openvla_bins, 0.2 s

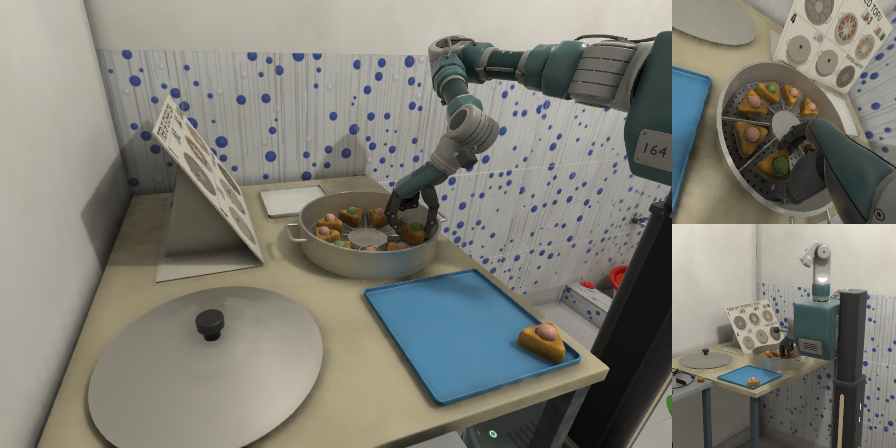R 160 6 769, 7 90 43, -98 -2 20, 42, tips 15 17 124, 24 74 125, 6 74 126, -10 41 61, -21 40 55. Base. Camera 1194, 3 -89 -45

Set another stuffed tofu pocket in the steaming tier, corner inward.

128 129 129 128 128 128 72 128 128 128 128 128 128 128 128 128 128 128 128 128 128 128 128 128 128
